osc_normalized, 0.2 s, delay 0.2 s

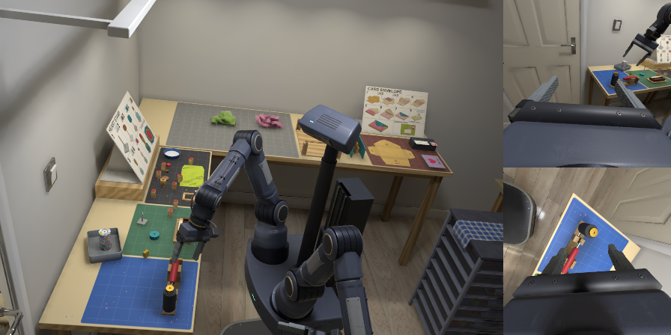R 449 74 210, 31 21 -93, 84 39 37, 80. L 254 475 257, 88 -48 -7, -48 -88 -4, 110. Base. Camera 637 1183 1285, -27 -81 -53, -96 24 12

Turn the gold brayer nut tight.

done
